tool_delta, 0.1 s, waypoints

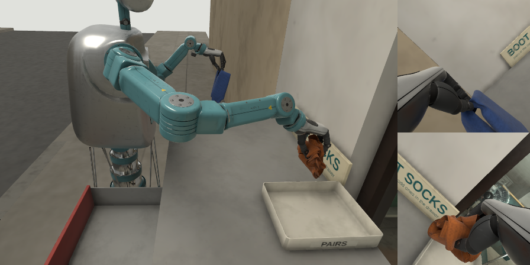R 366 420 664, 24 97 3, 97 -24 7, 13, tips 10 29 124, 22 56 126, 4 58 126. L 136 355 1430, 42 91 -1, -91 42 2, 0, tips 15 -37 126, 17 -52 126, 5 -47 124. Base. Camera 1401, 1 47 88, 100 -2 0

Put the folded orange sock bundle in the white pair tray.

R416543510499491531487t506519495i499489496m500492497 L499501501t502478492i502516494m501504498 B500500500
